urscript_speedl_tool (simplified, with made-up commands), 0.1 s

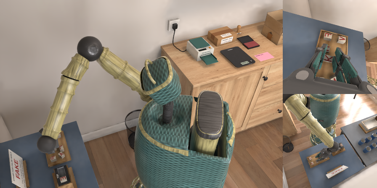R -472 1274 938, -18 80 57, 95 -1 31, 27. Camera 1324, 0 69 72, 100 -1 0

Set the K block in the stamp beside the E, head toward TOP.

speedl(in_tool([0.051, 0.002, -0.099, 0.21, 0.06, -0.23]), a=5)
rq_move(255)
